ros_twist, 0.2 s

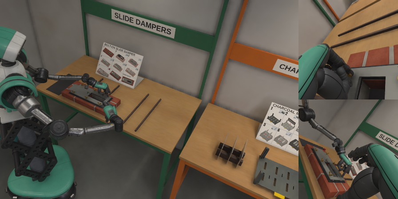R 476 -301 238, -1 65 -76, 0 76 65, 96, tips 15 -8 124, 21 102 125, 4 103 125, -13 103 121, -27 98 105. L 609 41 74, 25 -23 -94, -85 41 -33, 0, tips 21 -44 80, 16 -55 127, 6 -44 75, -10 -40 66, -22 -39 59. Base. Camera 120 -1430 1397, 39 64 -66, 89 -46 8

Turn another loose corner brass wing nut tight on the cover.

right_twist: {linear: {x: 0.000, y: 0.000, z: 0.000}, angular: {x: 0.00, y: 0.00, z: 0.00}}
right_gripper: {position: 0.096}
right_thumb: {thumb_x: 0.000, thumb_y: 0.000, thumb_z: 0.000}
right_index: {index_x: 0.000, index_y: 0.000, index_z: 0.000}
right_middle: {middle_x: 0.000, middle_y: 0.000, middle_z: 0.000}
right_ring: {ring_x: 0.000, ring_y: 0.000, ring_z: 0.000}
right_little: {little_x: 0.000, little_y: 0.000, little_z: 0.000}
left_twist: {linear: {x: -0.004, y: 0.050, z: 0.002}, angular: {x: 0.00, y: 0.00, z: 0.00}}
left_gripper: {position: 0.000}
left_thumb: {thumb_x: 0.000, thumb_y: 0.000, thumb_z: 0.000}
left_index: {index_x: -0.005, index_y: -0.007, index_z: -0.003}
left_middle: {middle_x: 0.000, middle_y: 0.000, middle_z: 0.000}
left_ring: {ring_x: 0.000, ring_y: 0.000, ring_z: 0.000}
left_little: {little_x: 0.000, little_y: 0.000, little_z: 0.000}
cmd_vel: {linear: {x: -0.003, y: -0.002}, angular: {z: 0.00}}
